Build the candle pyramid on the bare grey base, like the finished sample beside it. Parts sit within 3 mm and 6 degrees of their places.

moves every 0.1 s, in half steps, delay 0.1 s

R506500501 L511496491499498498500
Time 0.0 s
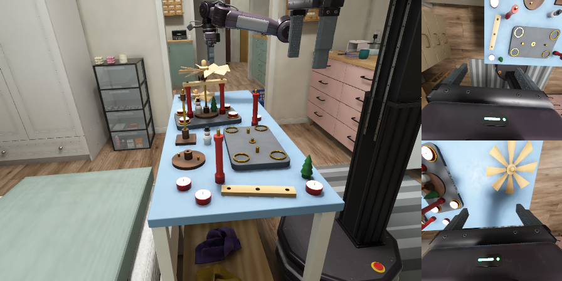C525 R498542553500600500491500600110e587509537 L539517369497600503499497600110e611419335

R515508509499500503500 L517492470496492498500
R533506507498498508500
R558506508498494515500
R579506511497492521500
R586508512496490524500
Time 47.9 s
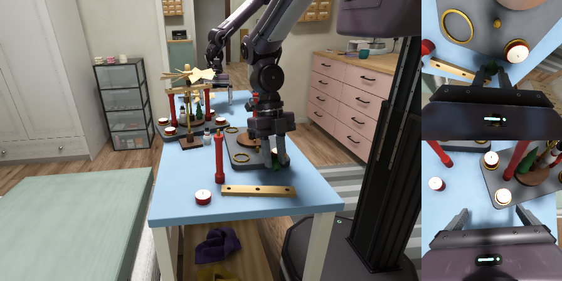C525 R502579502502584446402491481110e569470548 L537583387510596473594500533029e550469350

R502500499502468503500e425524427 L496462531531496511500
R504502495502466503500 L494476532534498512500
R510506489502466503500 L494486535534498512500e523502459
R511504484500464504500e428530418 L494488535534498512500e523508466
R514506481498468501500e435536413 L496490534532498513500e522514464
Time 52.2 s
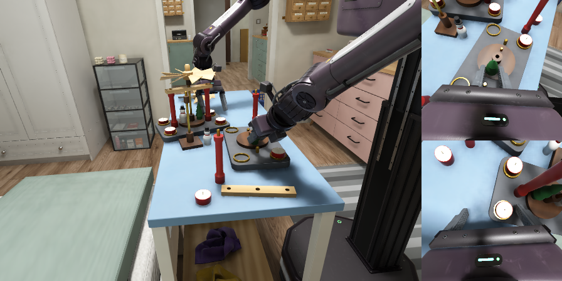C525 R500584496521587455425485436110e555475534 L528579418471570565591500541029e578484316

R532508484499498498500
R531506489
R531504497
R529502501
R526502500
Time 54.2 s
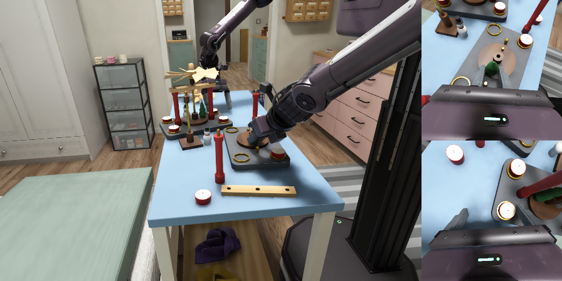C525 R506584501518587454425481436110e562473542 L528580417471570565591500541029e578484316

R546512527
R550514523
R552518511
R546518506
R541518505
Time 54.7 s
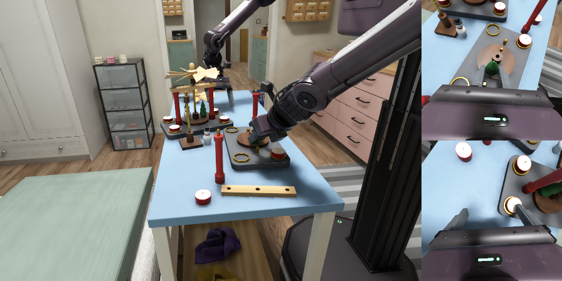C525 R509583506516587453424480438110e565472545 L529579418471570565591500541029e578484316

R540518507e456530454
R541518509e458532456
R541518509505498490500
R543518511
R541518512
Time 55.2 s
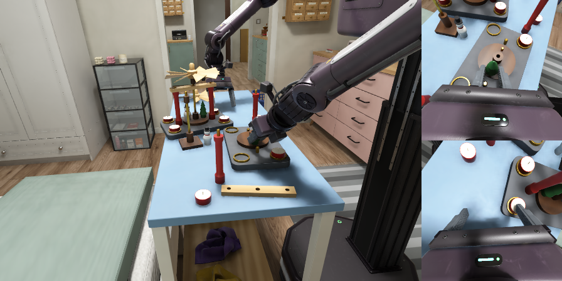C525 R511583508516587453425480437110e568473547 L528580418471570565591500541029e578484316

R538518511
R535516506
R537514510
R538514511
R536514512
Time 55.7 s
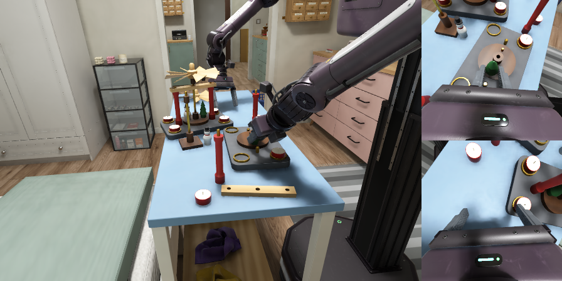C525 R514584510518587454424482437110e569473548 L528580418471570565591500541029e578484316

R527508509
R516500511
R516500511
R515500509
R515500509
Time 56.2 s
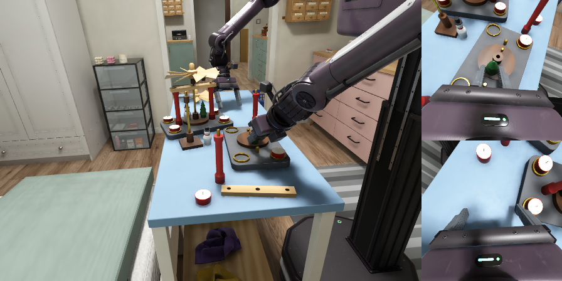C525 R518585512520587455425485436110e570473548 L528579418471570565591500541029e578484316

R515500509
R514500510
hold
hold
hold
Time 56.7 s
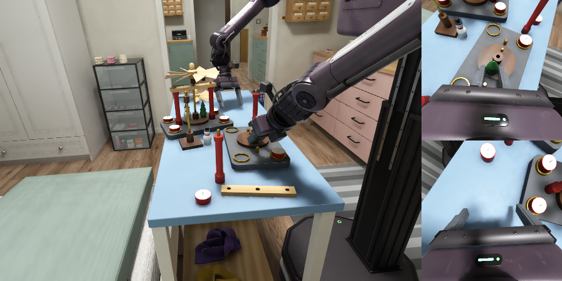C525 R519585514520587455425485436110e571473549 L528579418471570565591500541029e578484316

hold
hold
hold
R506500501
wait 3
R496486505502500499500 L504502500501500502512
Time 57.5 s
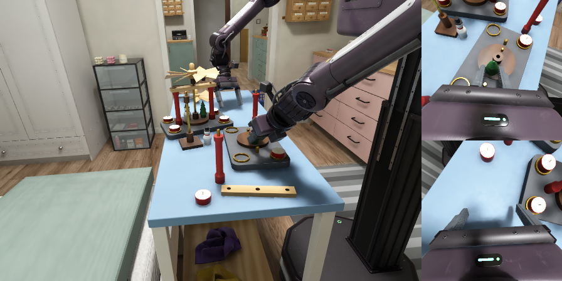C525 R519585514520587455425485436110e571473549 L528579418471570565591500541029e578484316

R482470505503500498500 L504500500
R472470494507500496500 L505500497500500500500
R474482481508500495500
R475492468510498494500
R478500462509498492500
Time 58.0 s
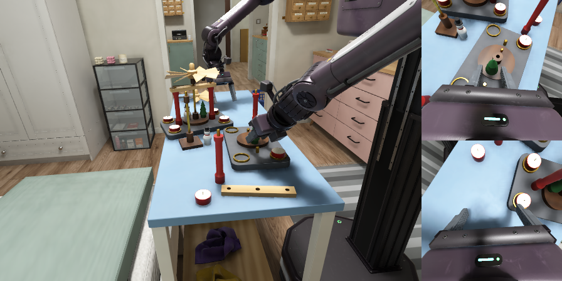C525 R510579511524589461424491435110e563471543 L528579418470570565591500541041e578484316

R485504458509496492500
R495506456508496490500 L504498500
R511510457505496492500 L504482500
R526512459501496494500 L504464495
R539514465 L503446482497500499500
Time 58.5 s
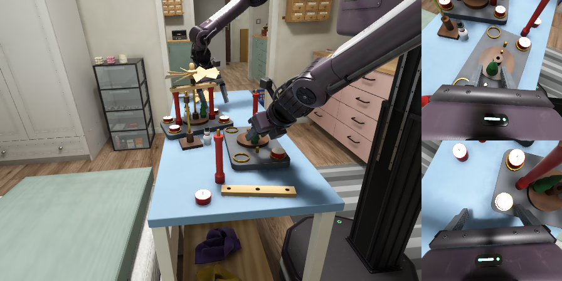C525 R502581504527591467424499435110e555472534 L528575418470570565591500541041e579482315

R543516467 L498436463493500497511e501454490
R543516467 L491458434487500494500e500456493
R540514470 L485488410483502492500e500464496
R534514476 L481510400482502490500
R530512483 L474520400479500490500
